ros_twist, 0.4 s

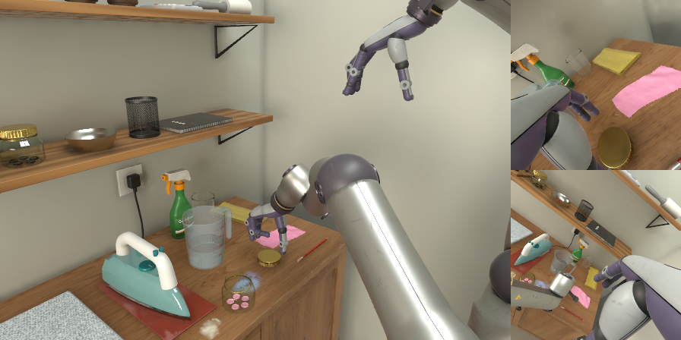R 334 -205 502, 0 0 -100, 100 -8 0, 106, tips 16 -12 136, 28 115 137, 5 116 138, -18 116 134. L 593 -188 63, 0 -1 -100, -99 14 0, 92, tips 17 3 137, 27 -105 138, 6 -106 138, -11 -30 88. Camera 61 556 603, 58 -74 -33, -79 -61 0

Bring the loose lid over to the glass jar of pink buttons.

right_twist: {linear: {x: 0.000, y: 0.000, z: 0.000}, angular: {x: 0.00, y: 0.00, z: 0.00}}
right_gripper: {position: 0.106}
right_thumb: {thumb_x: 0.000, thumb_y: 0.000, thumb_z: 0.000}
right_index: {index_x: 0.000, index_y: 0.000, index_z: 0.000}
right_middle: {middle_x: 0.000, middle_y: 0.000, middle_z: 0.000}
right_ring: {ring_x: 0.000, ring_y: 0.000, ring_z: 0.000}
left_twist: {linear: {x: 0.000, y: -0.006, z: -0.084}, angular: {x: 0.00, y: 0.00, z: 0.00}}
left_gripper: {position: 0.077}
left_thumb: {thumb_x: 0.001, thumb_y: -0.019, thumb_z: 0.001}
left_index: {index_x: 0.000, index_y: 0.011, index_z: 0.001}
left_middle: {middle_x: 0.000, middle_y: 0.010, middle_z: 0.000}
left_ring: {ring_x: 0.000, ring_y: 0.001, ring_z: -0.005}
